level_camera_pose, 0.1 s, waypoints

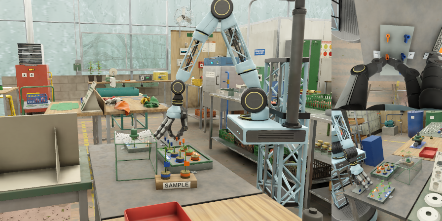R 58 407 1575, -4 100 -2, -95 -4 -30, 0, tips 0 -11 175, 30 115 166, 0 10 177, -30 115 166. Base. Camera 451, 0 16 99, 100 1 0
R514602644496600498405496470000t500500500i500500500m500500500r500500500 B500500500

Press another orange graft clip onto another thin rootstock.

R514596639496600498405496470000t500513494i500503497m500484493r500503497
